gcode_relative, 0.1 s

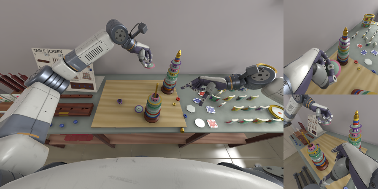R 405 -236 241, -36 66 -66, 88 47 -1, 70, tips 15 -12 123, 16 101 125, 6 43 74, -10 40 66, -21 39 60. L 574 -39 288, -26 -39 -88, -88 46 6, 8, tips 18 -30 107, 18 -62 108, 7 -45 63, -10 -42 56, -22 -42 51. Base. Head 0 52. Camera 125 0 599, 62 0 -79, 0 -100 0

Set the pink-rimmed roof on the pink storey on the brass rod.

T1 G91 G1 X0.0 Y0.0 Z0.0 A0.0 B0.0 C0.0 S70.0
T2 G91 G1 X-19.6 Y-4.1 Z11.6 A-0.9 B-1.0 C-3.5 S0.0
